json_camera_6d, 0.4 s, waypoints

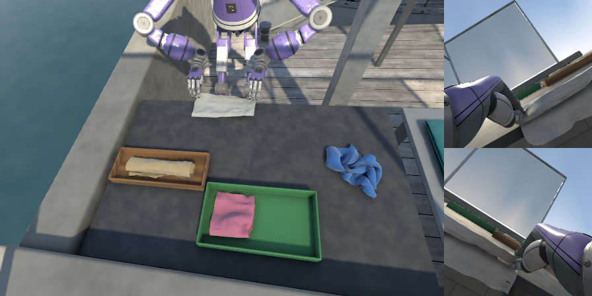R -117 -258 1142, 4 98 21, -18 21 -96, 0, tips 14 42 125, 20 51 126, 4 49 125, -12 47 122. L 138 -241 1100, -14 96 24, 17 -21 96, 0, tips 14 -46 122, 19 -54 125, 5 -54 124, -13 -50 122. Base. Camera 1647, -11 -52 -85
{"right": {"position": [-0.117, -0.258, 1.142], "rotation": [0.983, 0.002, -0.182, -0.178, 0.211, -0.961], "gripper": 0.000, "thumb": [0.014, 0.042, 0.125], "index": [0.020, 0.051, 0.126], "middle": [0.004, 0.049, 0.125], "ring": [-0.012, 0.047, 0.122]}, "left": {"position": [0.138, -0.241, 1.100], "rotation": [-0.976, -0.171, 0.137, 0.172, -0.212, 0.962], "gripper": 0.000, "thumb": [0.014, -0.046, 0.122], "index": [0.019, -0.054, 0.125], "middle": [0.005, -0.054, 0.124], "ring": [-0.013, -0.050, 0.122]}, "base": [0.000, 0.000, 0.000]}

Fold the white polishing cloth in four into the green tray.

{"right": {"position": [-0.116, -0.260, 1.147], "rotation": [0.985, 0.000, -0.174, -0.173, 0.110, -0.979], "gripper": 0.000, "thumb": [0.018, 0.070, 0.112], "index": [0.019, 0.033, 0.117], "middle": [0.005, 0.042, 0.121], "ring": [-0.012, 0.048, 0.122]}, "left": {"position": [0.138, -0.243, 1.106], "rotation": [-0.972, -0.175, 0.159, 0.180, -0.114, 0.977], "gripper": 0.000, "thumb": [0.018, -0.063, 0.114], "index": [0.019, -0.040, 0.119], "middle": [0.004, -0.051, 0.122], "ring": [-0.013, -0.051, 0.122]}, "base": [0.000, 0.000, 0.000]}
